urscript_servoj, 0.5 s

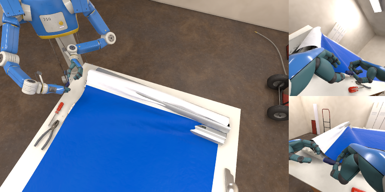R joints 54 30 -34 66 97 -76 -11, 610 -28 100, -49 37 -79, 62 79 -1, 2, tips 18 34 106, 18 57 108, 6 44 67. L joints 20 30 -55 123 -41 -74 154, 541 26 116, 77 -61 -19, -62 -79 0, 31, tips 15 -24 125, 24 -70 125, 6 -70 125. Torso joints 663. Base. Camera 1430 187 1161, -48 21 -85, 34 94 4
servoj([0.9440, 0.5271, -0.5952, 1.1473, 1.6893, -1.3243, -0.2001]) # right
rq_move(250) # right
set_thumb([0.018, 0.034, 0.106]) # right
set_index([0.018, 0.057, 0.108]) # right
set_middle([0.006, 0.044, 0.067]) # right
servoj([0.3515, 0.5241, -0.9662, 2.1524, -0.7220, -1.2850, 2.6907]) # left
rq_move(173) # left
set_thumb([0.015, -0.024, 0.125]) # left
set_index([0.024, -0.070, 0.125]) # left
set_middle([0.006, -0.070, 0.125]) # left
set_torso([0.663])
set_base([0.000, 0.000, 0.0000])

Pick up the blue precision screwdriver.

servoj([0.9445, 0.5289, -0.5943, 1.1502, 1.6897, -1.3254, -0.1973]) # right
rq_move(255) # right
set_thumb([0.018, 0.035, 0.105]) # right
set_index([0.019, 0.055, 0.106]) # right
servoj([0.3518, 0.5252, -0.9694, 2.1432, -0.7240, -1.2802, 2.7001]) # left
rq_move(172) # left
set_thumb([0.015, -0.023, 0.124]) # left
set_middle([0.006, -0.070, 0.126]) # left
set_base([0.000, 0.000, -0.0001])
